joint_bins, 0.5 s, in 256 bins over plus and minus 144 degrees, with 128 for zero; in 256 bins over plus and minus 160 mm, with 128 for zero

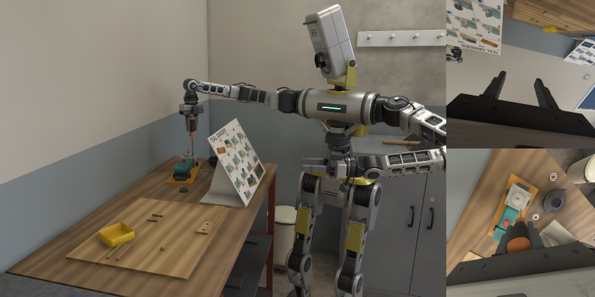R joints 89 108 -78 84 -92 101 80, 223 -651 215, 0 -2 -100, -97 26 0, 29. L joints 60 63 -90 128 -86 -14 150, 409 46 216, 50 -87 0, 87 50 0, 60. Torso joints 468. Base. Camera 1433 539 584, -74 -61 -27, -63 77 -1

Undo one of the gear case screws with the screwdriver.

130 128 126 128 127 129 173 0 128 128 128 128 128 128 128 139 128 128 128 128
